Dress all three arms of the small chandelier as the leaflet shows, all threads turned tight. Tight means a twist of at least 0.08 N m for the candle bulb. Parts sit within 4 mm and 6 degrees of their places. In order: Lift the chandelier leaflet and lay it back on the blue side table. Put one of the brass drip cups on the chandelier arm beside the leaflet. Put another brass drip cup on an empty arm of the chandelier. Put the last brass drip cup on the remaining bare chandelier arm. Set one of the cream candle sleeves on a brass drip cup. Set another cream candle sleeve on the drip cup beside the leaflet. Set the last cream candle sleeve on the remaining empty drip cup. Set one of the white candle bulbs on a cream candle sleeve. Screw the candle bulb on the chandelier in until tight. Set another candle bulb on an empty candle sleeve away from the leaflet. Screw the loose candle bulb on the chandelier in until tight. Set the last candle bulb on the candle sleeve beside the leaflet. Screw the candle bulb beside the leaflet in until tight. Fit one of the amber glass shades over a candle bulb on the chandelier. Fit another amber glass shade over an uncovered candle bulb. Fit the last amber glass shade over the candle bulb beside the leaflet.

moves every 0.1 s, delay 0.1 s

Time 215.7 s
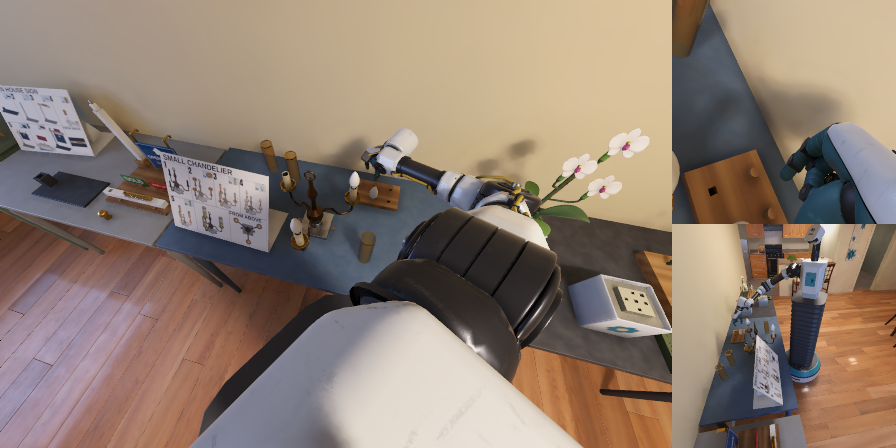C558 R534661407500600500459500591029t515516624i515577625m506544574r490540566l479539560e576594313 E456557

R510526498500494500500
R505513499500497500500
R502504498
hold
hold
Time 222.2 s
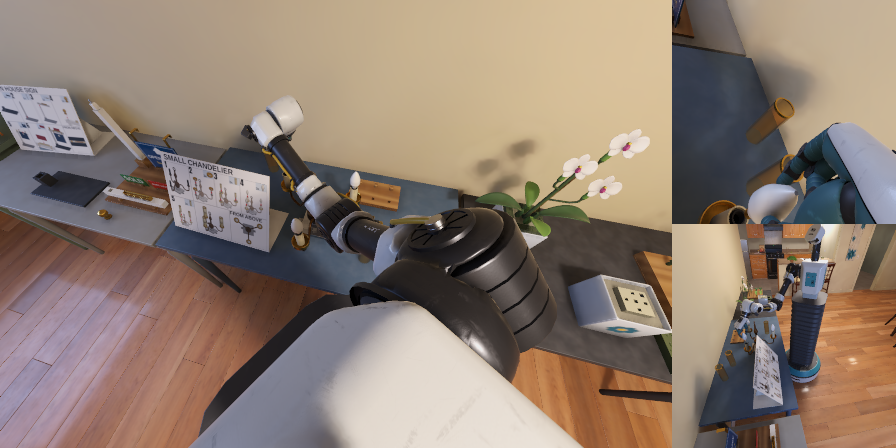C558 R452632404500600500452500588015t515526624i516568625m506545563r490542556l478541552e501609317 E456557

R500508499
R501515499
R501516498
R500513498
R500507499
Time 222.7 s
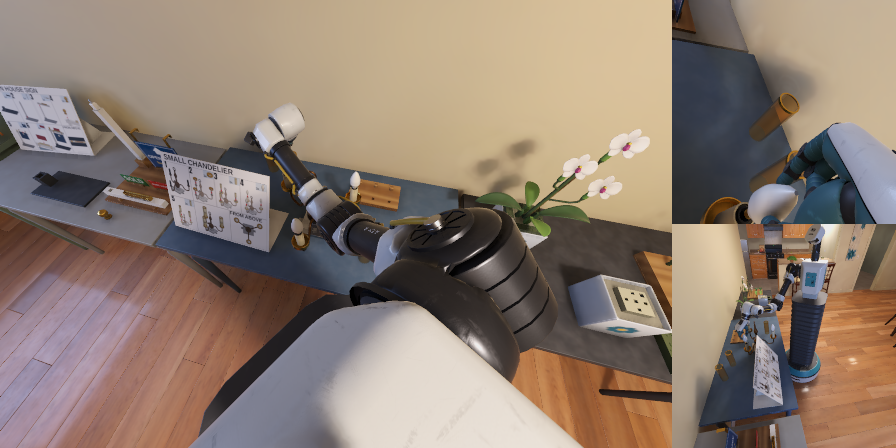C558 R453639404500600500452500588015t515526624i516568625m506545563r490542556l478541552e502611316 E456557

hold
R500500499
hold
Rt501510498m500500501r500500501
Rt500499500i500501500m500500502l500500501
Rt499495500i500505500m500500503r500499502l500499502
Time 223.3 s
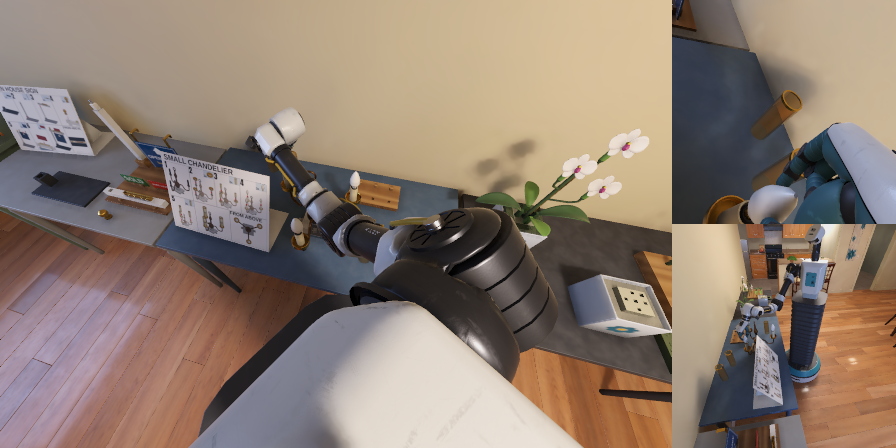C558 R452640405500600500452500588017t515524624i516567625m506545564r490542557l478541552e502611316 E456557

Rt495497500i505504500r500499502l500499502
Rt488501500i512500500m500500502r500499502l501500502
Rt484506500i516494500m500500502r500500502l501500502
Rt486509500i512492500
Rt494509500i504492500r500500501
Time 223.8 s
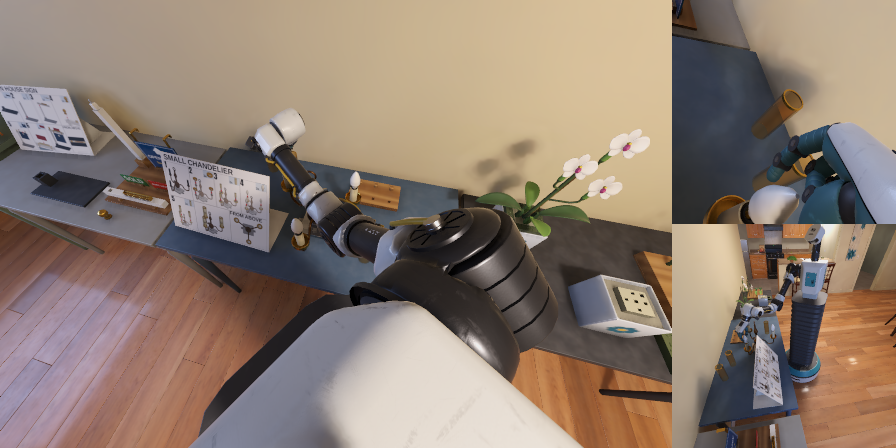C558 R453640404500600500452500588014t498526624i532565625m506545567r490541560l479540555e502611315 E456557

Rt504511499i497490498m500500501r500500501l500500501
Rt510512499i493487497
Rt512508500i493490497m500500501r500500501
hold
Rt512507499i493491496l501500501
